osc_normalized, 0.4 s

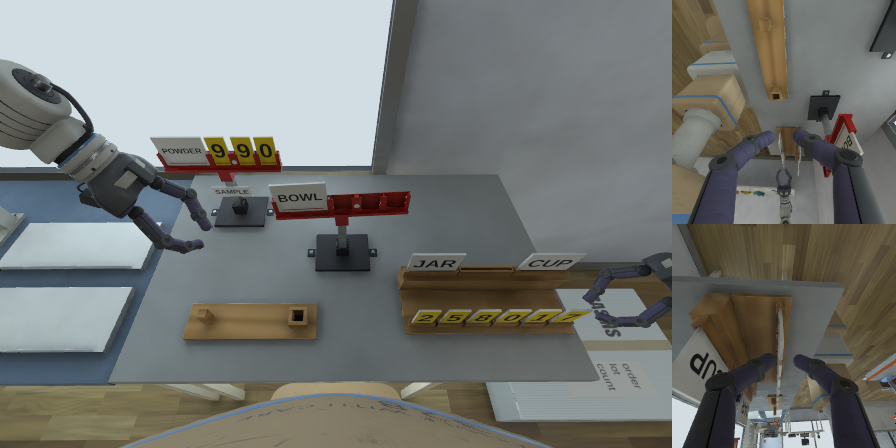R 288 -504 121, -7 50 -86, -100 -3 7, 20, tips 0 -18 146, 0 18 147. L 347 215 282, -8 -50 -86, 100 -3 -8, 20, tips 0 19 146, 0 -18 146. Base. Head 0 53. Camera 91 -1 647, 60 0 -80, 0 -100 0

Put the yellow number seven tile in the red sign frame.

[0.017, 0.015, 0.007, 0.000, 0.000, 0.000, 0.69, 0.000, 0.000, 0.000, 0.000, 0.000, 0.000, 0.000, 0.000, 0.000, 0.000, 0.000, 0.000, 0.68, 0.000, 0.000, 0.000, 0.000, 0.000, 0.000, 0.000, 0.000, 0.000, 0.000, 0.000]
